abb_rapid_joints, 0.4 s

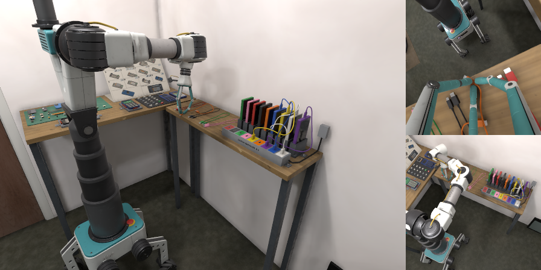R joints 88 3 -103 75 102 -90 43, 530 64 864, -27 -15 -95, 83 46 -31, 8, tips 0 -10 200, 9 5 200, -9 5 200. Torso joints 383. Base. Camera -181 -922 1358, 58 66 -47, 75 -66 0
MoveAbsJ [87.7,2.7,-103.0,75.1,101.9,-89.7,42.5], vmax, fine, tool0;
g_MoveTo 7.7;
Set_thumb [0.0,-9.9,199.6];
Set_index [9.2,5.0,199.9];
Set_middle [-9.0,5.2,199.6];
Set_torso [382.5];
Set_base [0.0,0.0,0.0];

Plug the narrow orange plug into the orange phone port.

MoveAbsJ [87.7,3.9,-103.2,77.5,101.7,-89.1,43.8], vmax, fine, tool0;
g_MoveTo 8.2;
Set_thumb [0.0,-10.0,199.7];
Set_index [8.8,5.2,199.3];
Set_middle [-9.0,5.1,198.6];
Set_base [0.1,-0.1,0.0];
